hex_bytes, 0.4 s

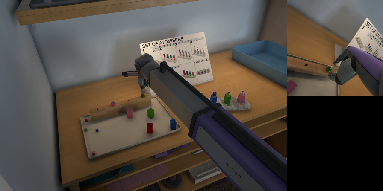R -32 561 853, 0 100 0, -3 0 100, 11, tips 15 26 122, 15 69 123, 7 36 87, -8 31 78, -18 33 70. Base. Camera 1466, -3 57 82, 100 5 0

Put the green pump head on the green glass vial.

8077FA874809819800E05800800800800800800800800800800800800800800800800800800
